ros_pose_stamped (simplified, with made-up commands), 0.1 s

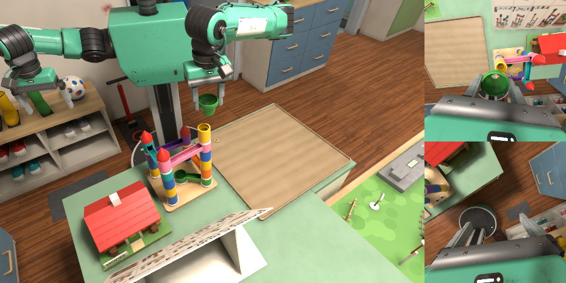R 451 -354 1071, 0 0 -100, 0 -100 0, 110. L 634 116 1135, 0 0 -100, 7 -100 0, 57. Base. Camera 1192 1 1561, -68 15 -71, 23 97 -1
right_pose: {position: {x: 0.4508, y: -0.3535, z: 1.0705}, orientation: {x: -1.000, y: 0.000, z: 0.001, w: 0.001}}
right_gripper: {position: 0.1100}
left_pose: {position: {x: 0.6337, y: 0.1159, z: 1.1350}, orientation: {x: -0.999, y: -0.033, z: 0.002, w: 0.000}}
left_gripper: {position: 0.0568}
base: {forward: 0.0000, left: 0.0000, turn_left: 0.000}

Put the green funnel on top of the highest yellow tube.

right_pose: {position: {x: 0.4508, y: -0.3531, z: 1.0708}, orientation: {x: -1.000, y: 0.000, z: 0.001, w: 0.000}}
left_pose: {position: {x: 0.6421, y: 0.0994, z: 1.1293}, orientation: {x: -0.999, y: -0.033, z: -0.001, w: -0.001}}
left_gripper: {position: 0.0469}
